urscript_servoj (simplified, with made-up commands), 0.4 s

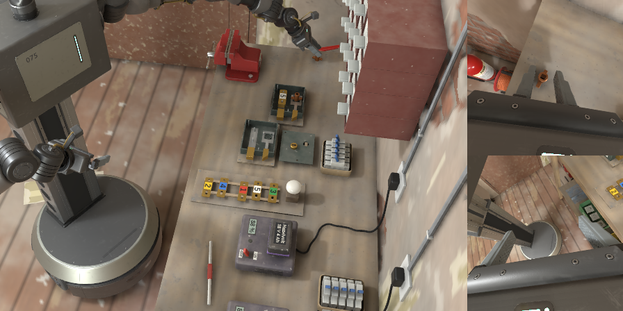R joints 75 45 -61 131 -65 26 -101, 354 -97 283, -30 69 -66, 94 32 -10, 110. L joints 63 74 -120 38 -2 12 -51, 433 923 51, 52 44 -73, 65 -76 0, 32. Torso joints 783. Base. Camera 1265 -528 1431, -41 47 -78, 74 67 1
right: servoj([1.3175, 0.7798, -1.0668, 2.2786, -1.1377, 0.4493, -1.7627])
right: rq_move(0)
left: servoj([1.0936, 1.2947, -2.0863, 0.6624, -0.0405, 0.2095, -0.8878])
left: rq_move(180)
set_torso([0.783])
set_base([0.000, 0.000, 0.0000])

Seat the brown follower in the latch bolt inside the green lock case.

right: servoj([1.3171, 0.7813, -1.0662, 2.2801, -1.1372, 0.4495, -1.7626])
left: servoj([0.9927, 1.2429, -2.0601, 0.5812, 0.0093, 0.2262, -0.8252])
set_base([0.000, 0.000, -0.0002])
